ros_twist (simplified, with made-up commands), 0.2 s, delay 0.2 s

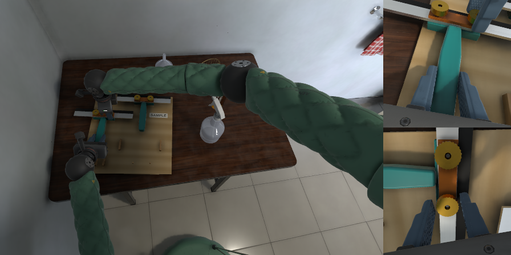R 873 7 50, 0 0 -100, 95 -32 0, 34. L 795 91 29, 69 -43 -58, -53 -85 0, 28. Base. Camera 307 61 906, 34 -34 -88, -53 -84 12

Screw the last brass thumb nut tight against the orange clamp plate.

right_twist: {linear: {x: -0.001, y: -0.002, z: 0.001}, angular: {x: -0.01, y: 0.00, z: 2.05}}
right_gripper: {position: 0.034}
left_twist: {linear: {x: 0.000, y: 0.000, z: 0.000}, angular: {x: 0.00, y: 0.00, z: 0.00}}
left_gripper: {position: 0.000}
cmd_vel: {linear: {x: 0.000, y: 0.000}, angular: {z: 0.00}}
